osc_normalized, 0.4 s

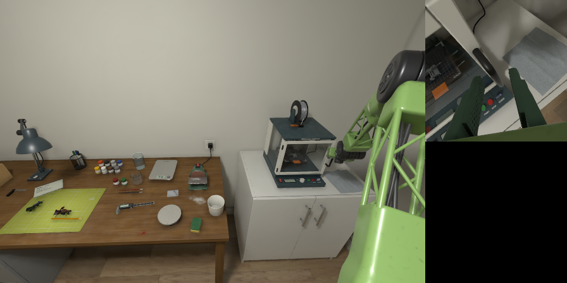R 994 -285 273, 71 -15 -69, -21 -98 -1, 36. Base. Camera 28 214 906, 83 18 -53, 21 -98 0

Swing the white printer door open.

[0.063, -0.011, -0.061, -0.006, -0.001, 0.003, 0.30, 0.000, 0.000, 0.000]
